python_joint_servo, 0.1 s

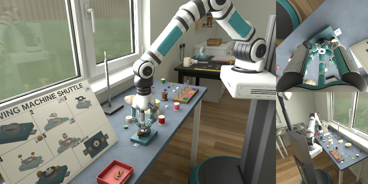R joints -35 43 91 0 46 54, 541 339 67, 0 0 -100, 95 -33 0, 18, tips 0 -16 146, 15 -5 146, 10 14 146, -10 14 146, -16 -5 146. Torso joints 637. Base. Camera 403 1086 506, 20 -91 -35, -98 -20 -3
arm.servo_j([-0.613, 0.755, 1.589, -0.002, 0.799, 0.946])
arm.gripper.move(0.018)
arm.move_thumb(0.000, -0.016, 0.146)
arm.move_index(0.015, -0.005, 0.146)
arm.move_middle(0.010, 0.014, 0.146)
arm.move_ring(-0.010, 0.014, 0.146)
arm.move_little(-0.016, -0.005, 0.146)
torso.move(0.637)
base.move(0.000, 0.000, 0.000)

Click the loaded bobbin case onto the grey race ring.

arm.servo_j([-0.614, 0.760, 1.577, -0.001, 0.807, 0.946])
arm.gripper.move(0.003)
arm.move_thumb(0.000, -0.008, 0.141)
arm.move_index(0.005, -0.002, 0.141)
arm.move_middle(0.003, 0.004, 0.140)
arm.move_ring(-0.004, 0.003, 0.140)
arm.move_little(-0.004, 0.000, 0.140)
